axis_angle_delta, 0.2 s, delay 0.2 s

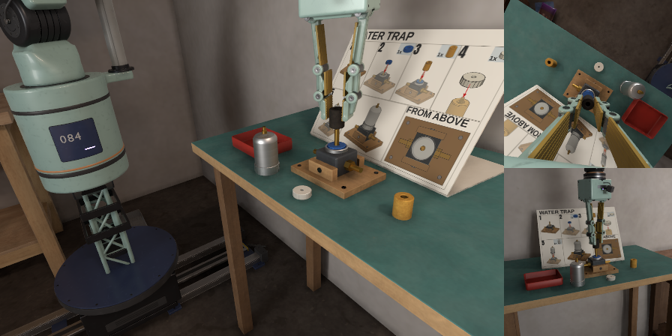R 800 442 151, 1 0 -100, -92 -40 -1, 29. Camera 1244 -16 330, -78 45 -43, 53 84 -9

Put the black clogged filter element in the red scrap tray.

position: -3.6 -0.4 2.8; rotation: 0.01 0.07 1.00 3.2; gripper: 0.0
